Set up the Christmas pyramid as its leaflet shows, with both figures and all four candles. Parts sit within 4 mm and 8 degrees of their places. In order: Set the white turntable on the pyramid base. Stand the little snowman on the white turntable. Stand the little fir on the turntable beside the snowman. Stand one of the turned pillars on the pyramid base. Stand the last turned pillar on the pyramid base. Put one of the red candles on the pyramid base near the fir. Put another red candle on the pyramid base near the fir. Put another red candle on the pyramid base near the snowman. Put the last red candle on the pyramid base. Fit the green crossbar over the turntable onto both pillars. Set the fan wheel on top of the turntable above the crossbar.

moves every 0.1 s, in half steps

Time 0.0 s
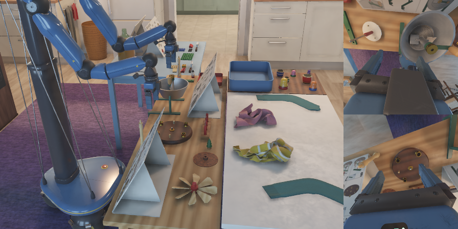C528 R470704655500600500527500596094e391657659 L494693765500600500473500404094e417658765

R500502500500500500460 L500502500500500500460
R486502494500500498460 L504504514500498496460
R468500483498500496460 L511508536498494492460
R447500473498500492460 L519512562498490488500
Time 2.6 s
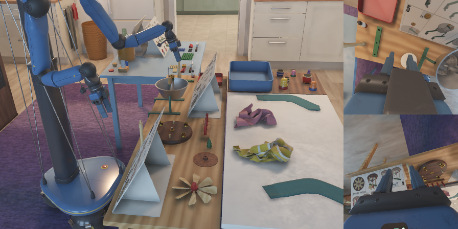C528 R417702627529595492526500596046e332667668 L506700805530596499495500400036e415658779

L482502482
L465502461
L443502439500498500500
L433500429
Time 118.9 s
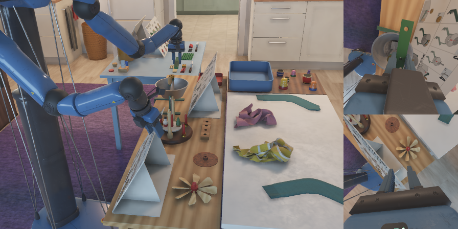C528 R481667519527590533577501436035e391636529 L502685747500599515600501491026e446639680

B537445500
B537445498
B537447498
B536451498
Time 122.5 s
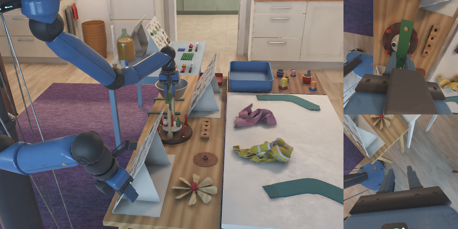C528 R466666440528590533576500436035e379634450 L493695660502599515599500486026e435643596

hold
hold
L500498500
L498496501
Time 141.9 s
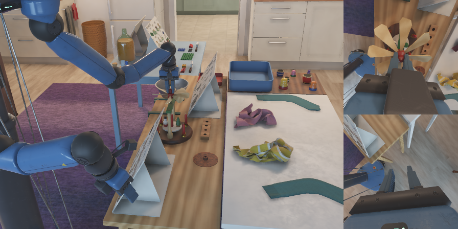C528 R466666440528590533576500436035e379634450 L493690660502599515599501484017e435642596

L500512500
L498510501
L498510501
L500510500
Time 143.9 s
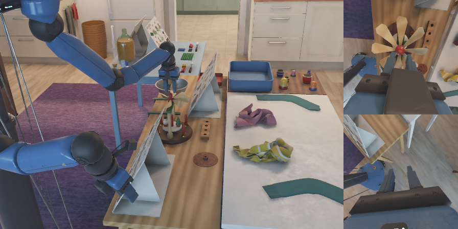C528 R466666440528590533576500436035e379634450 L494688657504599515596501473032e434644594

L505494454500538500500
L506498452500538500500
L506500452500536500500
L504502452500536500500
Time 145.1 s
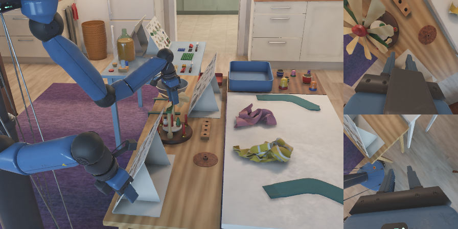C528 R466666440528590533576500436035e379634450 L498688625514599508542501409032e427655578

L506500452500538500500
L505502450498538501500
L506502452498538501500
L504504452500538500500
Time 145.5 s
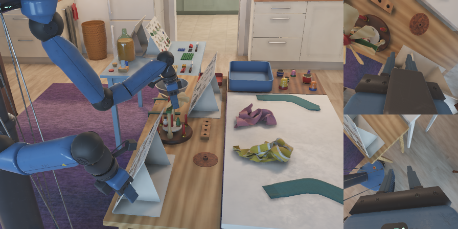C528 R466666440528590533576500436035e379634450 L499688615515599503514501401032e425656574

L503502451500536500500
L503500451500536500500
L504500452500538500500
L503502451498538501500
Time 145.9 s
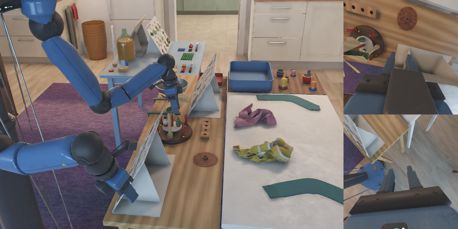C528 R466666440528590533576500436035e379634450 L500689604515599499486501401032e424658571

L503504451498536501500
L506502452499536498500
L504500452499538498500
L503502451500538500500
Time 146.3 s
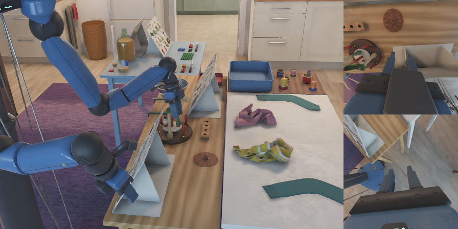C528 R466666440528590533576500436035e379634450 L501689593515599494459501409032e423658567

L503502451500536500500
L504502455500534500500
L504502460500532500500
L501500468498526501500
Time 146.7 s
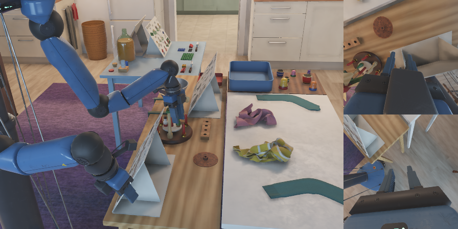C528 R466666440528590533576500436035e379634450 L502690583513599491436501423032e423659565

L501500477498518501500
L501500488500510500500
hold
hold
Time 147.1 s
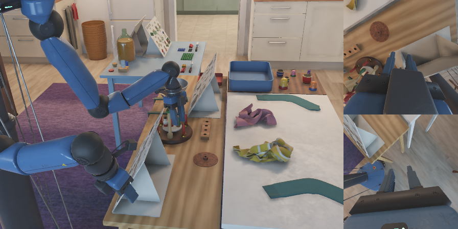C528 R466666440528590533576500436035e379634450 L502690580511599490429501429032e424659564

L502496504499490498500
L504492507499482498500
L503486510498474496500
L505484513500468496500
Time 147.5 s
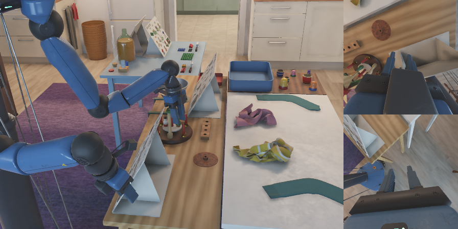C528 R466666440528590533576500436035e379634450 L503688581514599490439501421032e423659564

L505484513500464496500
L505484513498464496500
L505484513497464495500
L506484515499464494500
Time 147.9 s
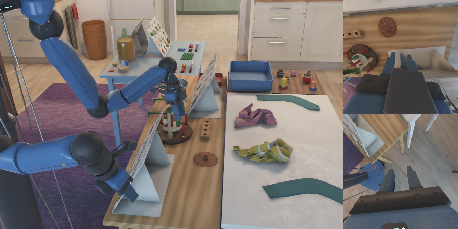C528 R466666440528590533576500436035e379634450 L504685584520598494462502407032e423659565

L504484516500464496500
L504482516500464496500
L505482513500464496500
L505484513498466496500
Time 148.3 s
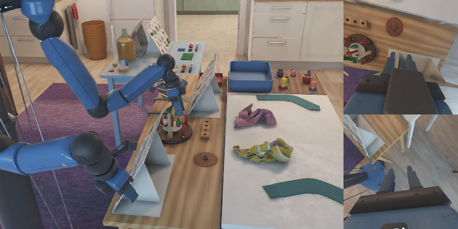C528 R466666440528590533576500436035e379634450 L505681587524597500489503401032e423659565

L505484513498466496500
L504484516500464496500
L503484514500464496500
L503484514500466496500
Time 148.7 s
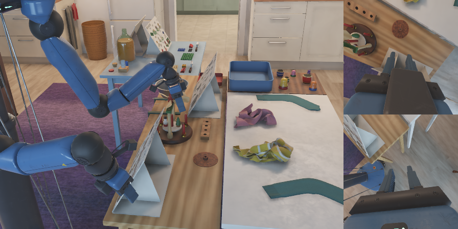C528 R466666440528590533576500436035e379634450 L506678591526596506516502401032e424659565

L505484513498468496500
L504486512498470496500
L500490509500478496500
L501492506501484497500
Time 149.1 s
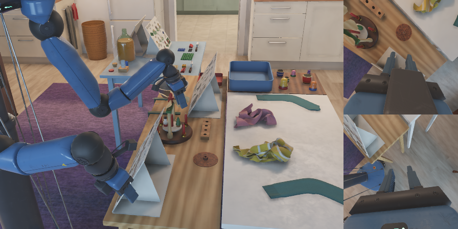C528 R466666440528590533576500436035e379634450 L507675593527596511537500407032e425658565

L500496504
hold
hold
hold
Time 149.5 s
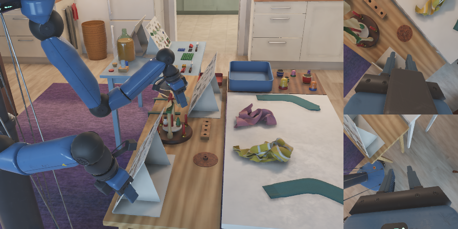C528 R466666440528590533576500436035e379634450 L507675594527595512541500409032e425658565

hold
hold
hold
hold
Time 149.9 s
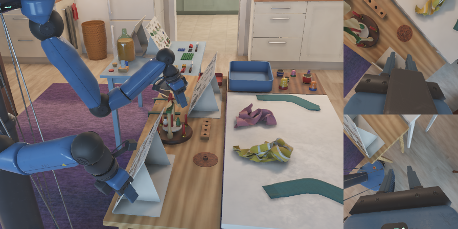C528 R466666440528590533576500436035e379634450 L507675594527595512540500409032e425658565

hold
hold
hold
hold
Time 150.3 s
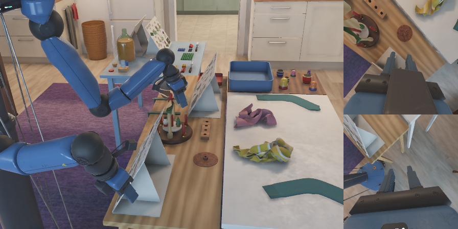C528 R466666440528590533576500436035e379634450 L507675594527595512540500409032e425658565

done
